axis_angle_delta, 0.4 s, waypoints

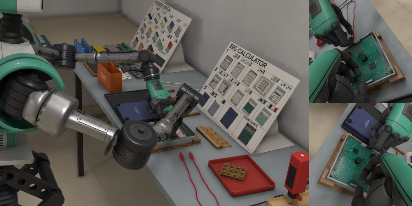R 535 -74 854, -3 -2 -100, 13 99 -2, 5, tips 18 33 107, 18 61 108, 7 44 74, -10 40 66, -22 39 59. L 538 62 855, -3 2 -100, -10 99 2, 5, tips 18 -33 106, 19 -61 108, 7 -44 74, -10 -40 66, -21 -39 59. Base. Camera -77 -1232 1618, 39 81 -44, 91 -41 5

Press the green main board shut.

right position: -0.1 2.4 0.0; rotation: 0.30 -0.13 -0.94 1.6; gripper: 0.4; thumb: 0.0 0.0 0.0; index: 0.0 -0.1 0.0; middle: 0.0 0.0 0.0; ring: 0.0 0.0 0.0; little: 0.1 0.0 -0.1
left position: 0.1 4.8 1.7; rotation: -0.02 -0.11 0.99 13.0; gripper: 0.5; thumb: 0.0 0.0 0.0; index: 0.1 0.0 0.0; middle: 0.0 0.0 0.0; ring: 0.0 0.0 0.0; little: 0.0 0.0 0.0
base: 0.0 0.0 0.0
